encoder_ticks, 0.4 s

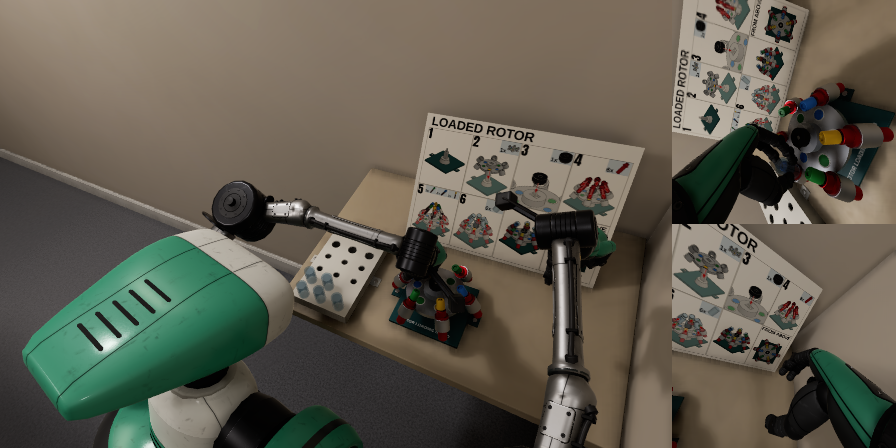R joints -10 126 43 88 99 -66 37, 645 -355 148, 0 0 -100, 98 -19 0, 59, tips 15 10 124, 24 83 126, 6 84 125, -10 40 66, -21 39 59. L joints 135 -9 -93 72 80 -101 56, 535 -115 71, -8 46 -88, -97 17 18, 8, tips 15 -35 122, 30 -54 123, 3 -63 125, -10 -43 56, -22 -42 51. Torso joints 80. Base. Camera 86 -391 806, 47 49 -73, 62 -78 -12
1936,3485,2539,3046,3171,1301,2465,59,15,10,124,24,83,126,6,84,125,-10,40,66,-21,39,59,3584,1947,985,2872,2957,903,2690,8,15,-35,122,30,-54,123,3,-63,125,-10,-43,56,-22,-42,51,80,0,0,2048

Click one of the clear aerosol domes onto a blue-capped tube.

1940,3484,2540,3047,3172,1298,2465,59,15,10,124,24,83,126,6,83,126,-10,40,66,-21,39,59,3589,1932,994,2841,2960,892,2676,13,14,-33,123,27,-60,124,3,-63,125,-11,-43,56,-22,-41,51,79,0,0,2050
